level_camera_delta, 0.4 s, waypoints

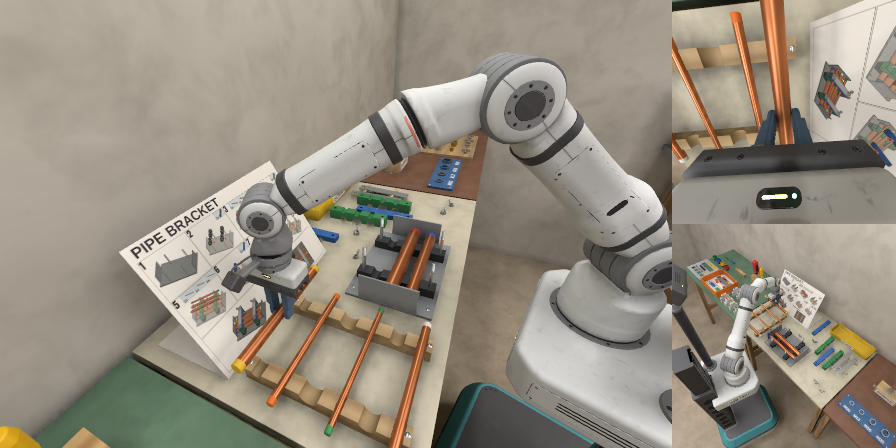R -123 460 412, -1 100 1, -90 -1 43, 21. Base. Camera 558, -2 54 84, 100 4 0

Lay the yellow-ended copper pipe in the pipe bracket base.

R551458551500500500479 B500500500
